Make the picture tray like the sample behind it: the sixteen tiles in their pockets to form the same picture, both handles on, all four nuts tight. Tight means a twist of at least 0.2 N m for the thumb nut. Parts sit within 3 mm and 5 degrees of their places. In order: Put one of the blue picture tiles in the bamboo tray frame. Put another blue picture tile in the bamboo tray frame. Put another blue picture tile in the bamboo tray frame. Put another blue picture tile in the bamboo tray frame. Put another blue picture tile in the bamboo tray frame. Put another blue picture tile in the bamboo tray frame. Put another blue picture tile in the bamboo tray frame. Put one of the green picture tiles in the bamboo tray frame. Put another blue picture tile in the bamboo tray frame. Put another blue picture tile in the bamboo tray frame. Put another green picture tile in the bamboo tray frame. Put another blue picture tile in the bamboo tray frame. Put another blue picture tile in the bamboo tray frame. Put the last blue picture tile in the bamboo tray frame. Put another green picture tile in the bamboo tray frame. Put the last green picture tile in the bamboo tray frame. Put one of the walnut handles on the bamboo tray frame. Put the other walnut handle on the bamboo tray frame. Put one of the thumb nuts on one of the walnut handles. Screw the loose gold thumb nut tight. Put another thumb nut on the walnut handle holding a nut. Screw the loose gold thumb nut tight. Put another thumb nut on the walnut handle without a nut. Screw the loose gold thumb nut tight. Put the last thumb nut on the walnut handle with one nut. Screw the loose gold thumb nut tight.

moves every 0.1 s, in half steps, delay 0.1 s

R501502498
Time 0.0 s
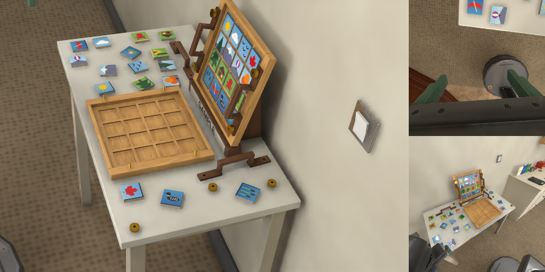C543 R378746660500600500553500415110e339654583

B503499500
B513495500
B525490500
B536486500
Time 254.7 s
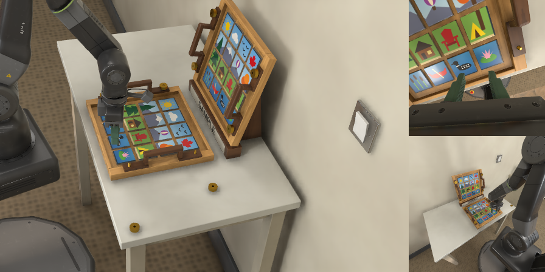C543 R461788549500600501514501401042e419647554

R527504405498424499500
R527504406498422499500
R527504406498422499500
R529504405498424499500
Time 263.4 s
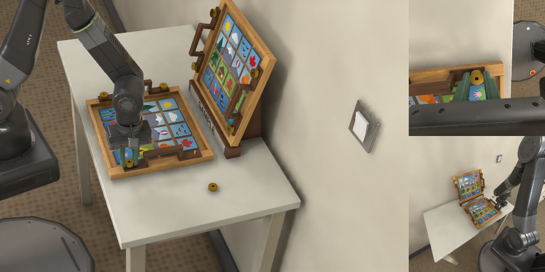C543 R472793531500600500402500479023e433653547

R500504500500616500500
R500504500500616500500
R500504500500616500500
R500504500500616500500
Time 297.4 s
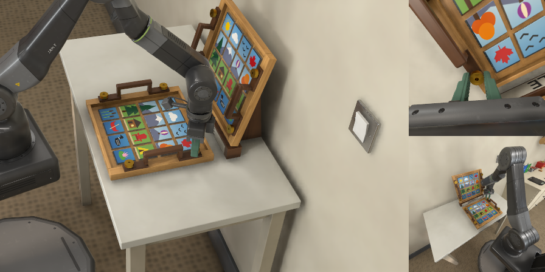C543 R517793548500600500511500599025e454667555

R500504500500612500500
R500504500500614500500
R500504500500616500500
R500504500500616500500
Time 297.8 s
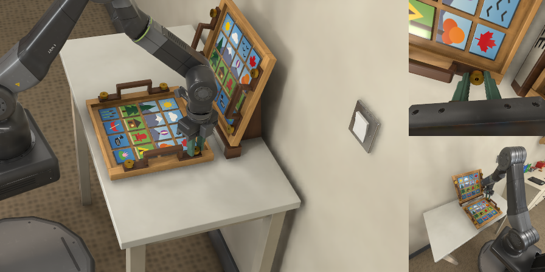C543 R517793547500600500579500561025e454667555

R500504500500614500500
R500504500500614500500
R500504500500614500500
R500504500500614500500
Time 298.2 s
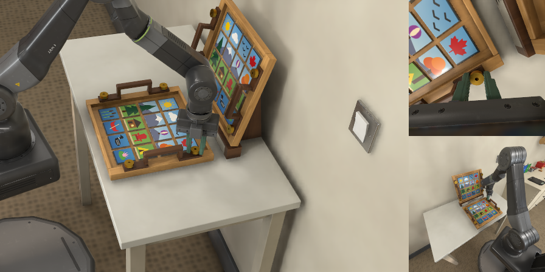C543 R517793547500600500598500478025e454667555

R500504500500614500500
R500504500500614500500
R500504500500616500500
R500504500500616500500
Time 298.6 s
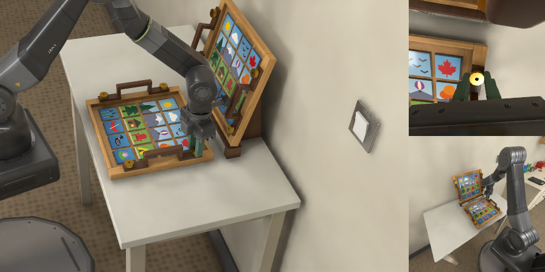C543 R517793548500600500546500411025e454667555

R500504500500614500500
R500504500500614500500
R500504500500614500500
R500504500500614500500
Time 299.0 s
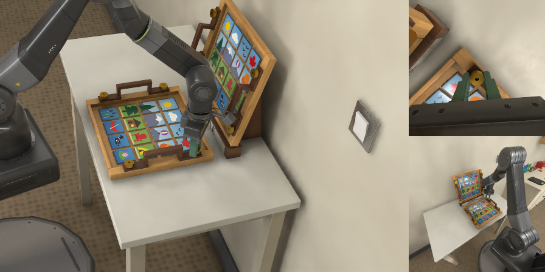C543 R517793548500600500460500408025e454667555

R500504500500614500500
R500504500500614500500
R500504500500614500500
R500504500500614500500
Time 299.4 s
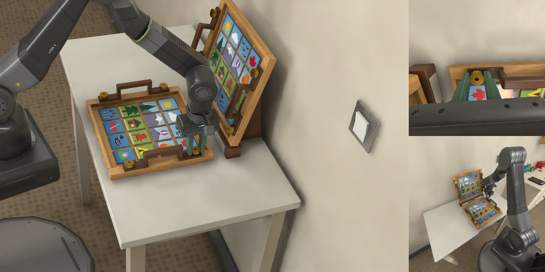C543 R517793548500600500404500472025e454667555

R500504500500616500500
R500504500500608500514
R498504499500566500508
hold
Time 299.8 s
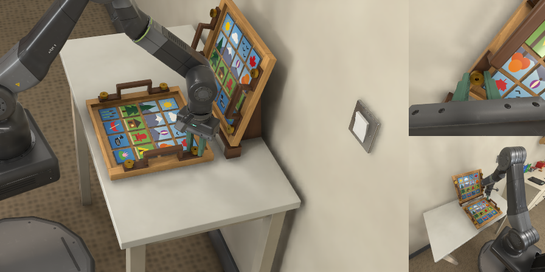C543 R517793548500600500416500555025e454667555

hold
R499504502500492500500
R499502502500454500500
R498502499500412500500
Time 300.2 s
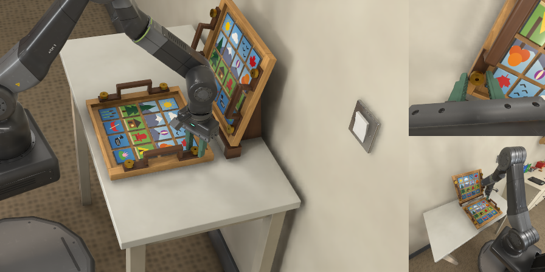C543 R517793548500600500420500560033e454667555

R498502499500396500500
R498504499500394500500
R499504502500392500500
R497504501500392500500
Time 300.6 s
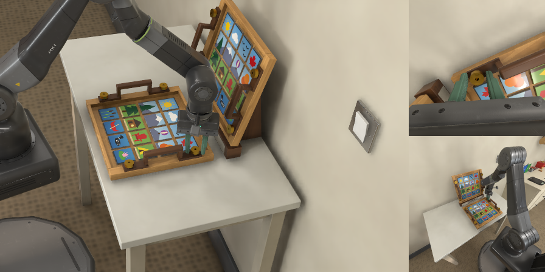C543 R517793548500600500400500491033e454667555

R498502499500392500500
R498502499500392500500
R500504500500394500500
R500504500500394500500
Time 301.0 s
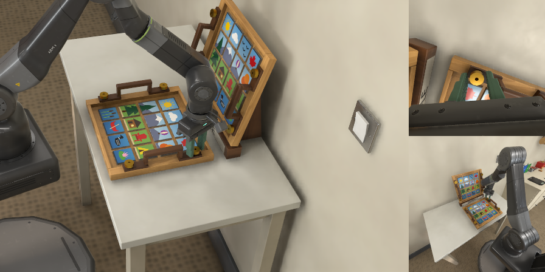C543 R517793547500600500440500420033e454667555

R500504500500392500500
R497502501500392500500
R497502501500392500500
R498504499500392500500
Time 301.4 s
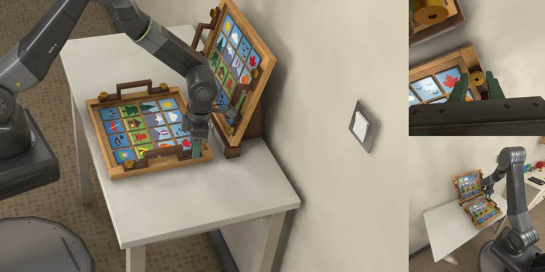C543 R517793548500600500518500402033e454667555

R500504500500394500500
R500504500500394500500
R497504501500392500500
R498502499500392500500
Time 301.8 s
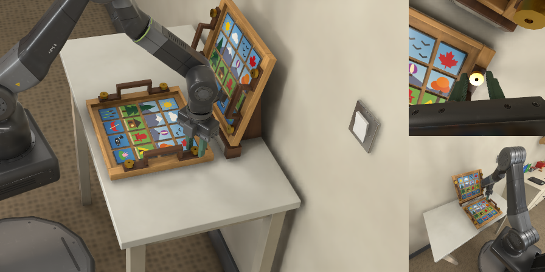C543 R517793548500600500584500446033e454667555

R500502500500392500500
R500504500501392498500
R497504501501392498500
R497502501500394500500
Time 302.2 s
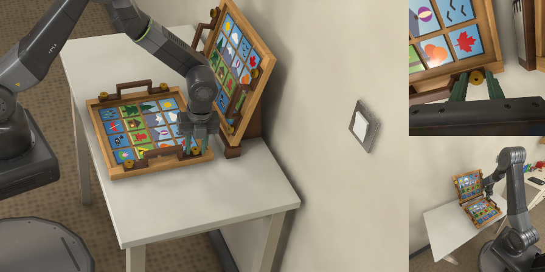C543 R517793548500600500596500526033e454667555

R500502500500394500500
R500504500500400500481
R498504499500438500500
hold
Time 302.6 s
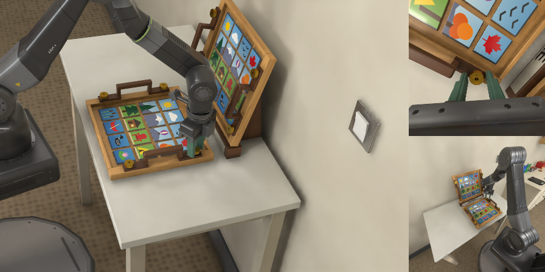C543 R517793548500600500548500588033e454667555

R498502499500498500500
hold
hold
hold
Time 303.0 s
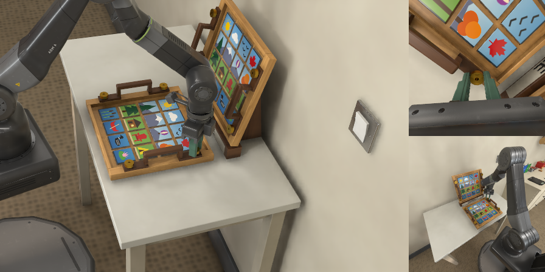C543 R517793548500600500540500592023e454667555

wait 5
R498502499500546500500
R498502499500592500500
R498502499500606500500
R498502499500606500500
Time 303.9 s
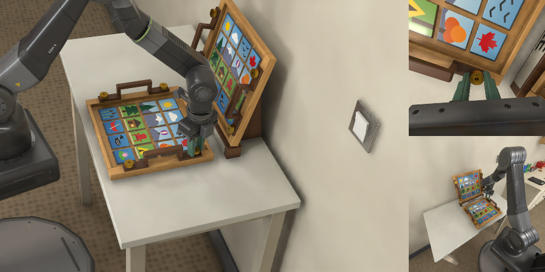C543 R517793547500600500576500565023e454667555

R498502499500608500500
R498502499498608499500
R498502499498608499500
R500502500500608500500
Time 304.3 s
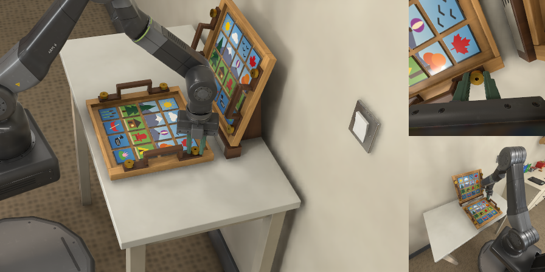C543 R517793547500600500599500488023e454667555

R500502500500606500500
R500502500500606500500
R500502500500608500500
R500502500500608500500
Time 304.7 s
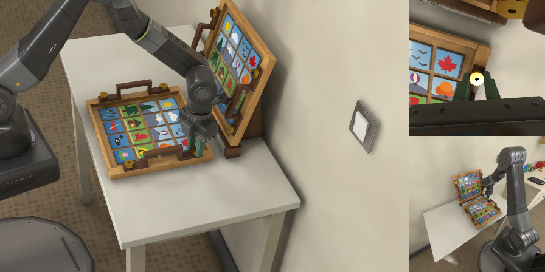C543 R517793547500600500559500419023e454667555

R500502500500608500500
R500502500500608500500
R500502500500608500500
R498502499500608500500
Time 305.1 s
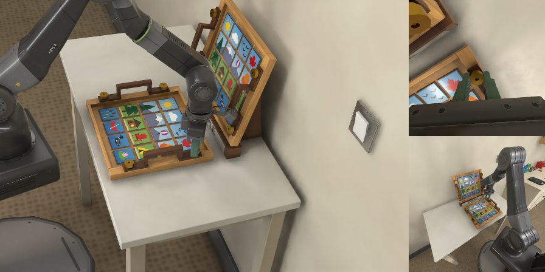C543 R517793548500600500480500402023e454667555

R498502499500606500500
R498502499500606500500
R498502499500608500500
R498502499500608500500
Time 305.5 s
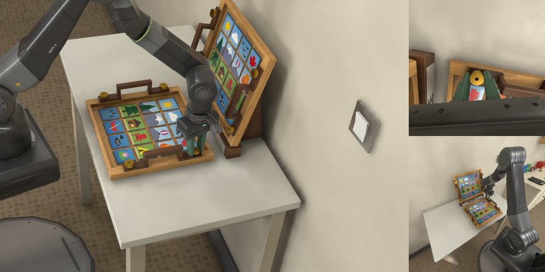C543 R517794548500600500414500449023e454667555

R498502499500608500500
R498502499500608500500
R498502499500608500500
R498502499500600500515
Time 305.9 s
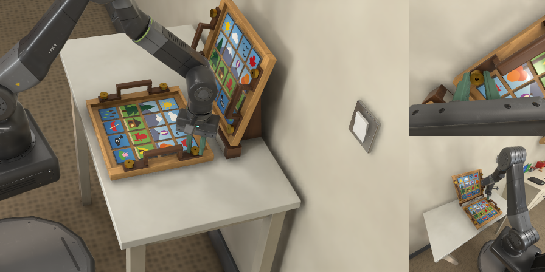C543 R517794548500600501404500529023e454667555

R498502499500562500510
hold
hold
hold
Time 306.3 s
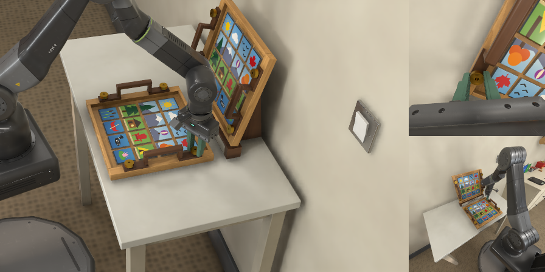C543 R517794548500600501422500562028e454667555

hold
R500502500500492500500
R500502500500452500500
R498504499500410500500
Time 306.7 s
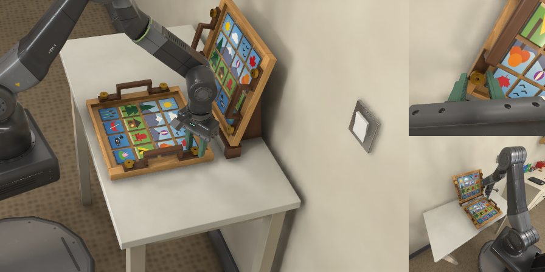C543 R517793547500600501417500556033e454667555

R497504501500392500500
R497504501500388500500
R498504499500388500500
R500504500500388500500
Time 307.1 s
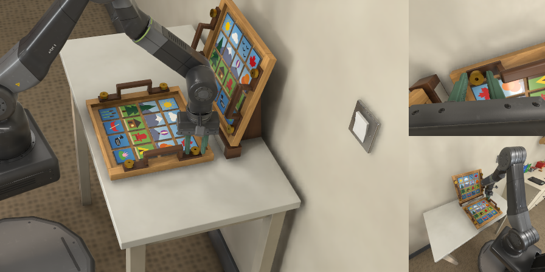C543 R517793547500600500403500477033e454667555

R500502500500388500500
R497502501500386500500
R497504501500386500500
R500504500500388500500
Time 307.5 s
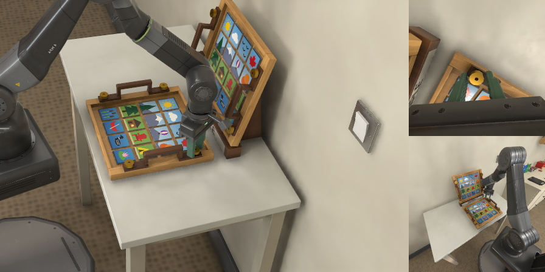C543 R517793547500600500455500411033e454667555

R500504500500388500500
R498502499500388500500
R498502499500388500500
R498502499500388500500
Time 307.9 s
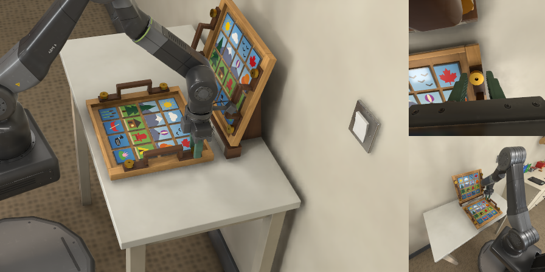C543 R517793547500600500539500408033e454667555

R499504502500388500500
R499504502500388500500
R500504500500388500500
R498502499500388500500
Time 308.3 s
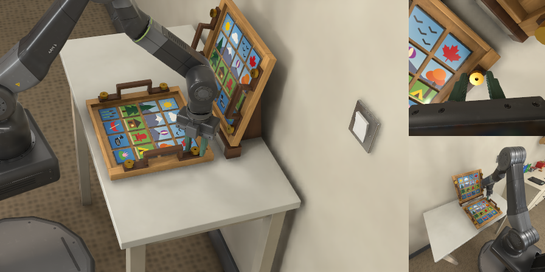C543 R517793548500600500595500469033e454667555

R498502499500388500500
R498504499501388498500
R500504500501388498500
R499502502500396500480
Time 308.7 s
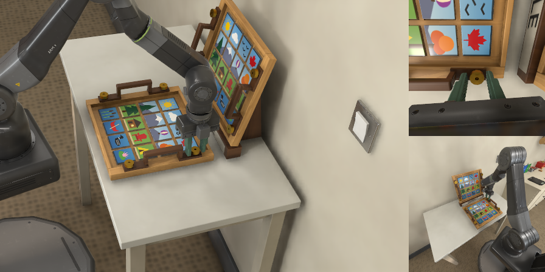C543 R517793547500600500585500553033e454667555

R499502502500436500500
R498504499500478500500
hold
hold
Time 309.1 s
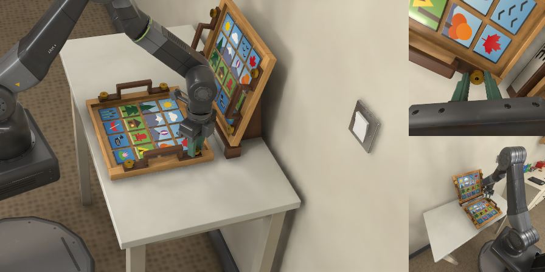C543 R517793547500600500558500582024e454667555

hold
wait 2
R498504499500548500500
R498504499500596500500
R498504499500610500500
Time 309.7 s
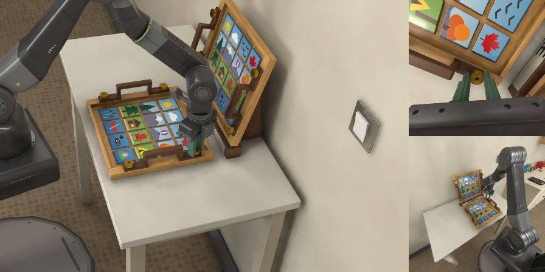C543 R517793547500600500570500572023e454667555

R498504499500612500500
R498504499500612500500
R500504500500612500500
R500504500500612500500
